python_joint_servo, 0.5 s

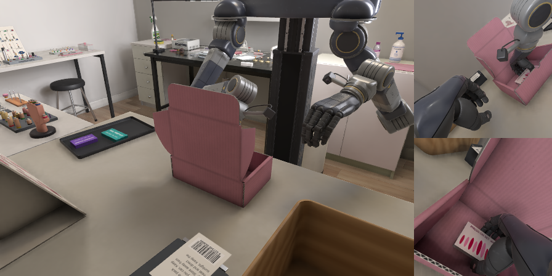R joints 8 44 -61 91 6 -93 59, 515 -3 798, 0 0 -100, 100 -10 0, 59, tips 15 10 124, 21 84 125, 4 84 125, -13 84 121, -27 92 108. L joints 94 38 -82 129 57 -63 -9, 437 205 914, 38 -19 -91, -80 42 -42, 15, tips 15 -32 125, 21 -62 126, 4 -62 125, -12 -63 121, -28 -65 109. Torso joints 491. Base. Camera 1107 312 1242, -76 -47 -45, -52 86 -2
right.servo_j([0.139, 0.763, -1.068, 1.588, 0.110, -1.622, 1.037])
right.gripper.move(0.059)
right.move_thumb(0.015, 0.010, 0.124)
right.move_index(0.021, 0.084, 0.125)
right.move_middle(0.004, 0.084, 0.125)
right.move_ring(-0.013, 0.084, 0.121)
right.move_little(-0.027, 0.092, 0.108)
left.servo_j([1.634, 0.667, -1.423, 2.251, 1.003, -1.098, -0.157])
left.gripper.move(0.015)
left.move_thumb(0.015, -0.032, 0.125)
left.move_index(0.021, -0.062, 0.126)
left.move_middle(0.004, -0.062, 0.125)
left.move_ring(-0.012, -0.063, 0.121)
left.move_little(-0.028, -0.065, 0.109)
torso.move(0.491)
base.move(0.000, 0.000, 0.000)

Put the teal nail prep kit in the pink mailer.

right.gripper.move(0.071)
right.move_thumb(0.015, 0.004, 0.124)
right.move_index(0.021, 0.090, 0.125)
right.move_middle(0.004, 0.090, 0.125)
right.move_ring(-0.013, 0.090, 0.121)
right.move_little(-0.028, 0.092, 0.109)
left.move_thumb(0.015, -0.031, 0.125)
left.move_ring(-0.012, -0.064, 0.121)
